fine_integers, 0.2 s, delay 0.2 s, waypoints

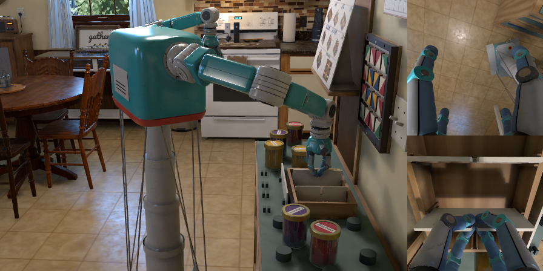R 373 -489 84, 0 1 -100, -28 96 0, 5, tips 0 -9 122, 9 0 122, 0 9 122, -9 0 122. L 390 341 319, 0 0 -100, 53 -85 0, 126, tips 0 73 123, 73 0 123, 0 -73 123, -73 0 123. Base. Camera -526 -1585 687, 39 86 -32, 91 -42 -2
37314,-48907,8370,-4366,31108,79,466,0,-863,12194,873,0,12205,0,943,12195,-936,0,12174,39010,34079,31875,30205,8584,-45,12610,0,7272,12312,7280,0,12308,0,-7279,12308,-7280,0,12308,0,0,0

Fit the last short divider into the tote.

37289,-48868,7843,-4360,31107,67,0,0,550,11312,-1272,0,10724,0,-1198,10718,1148,0,10807,39031,34082,31866,30270,8404,-62,12610,0,7274,12311,7281,0,12307,0,-7281,12307,-7280,0,12308,-3,-5,1
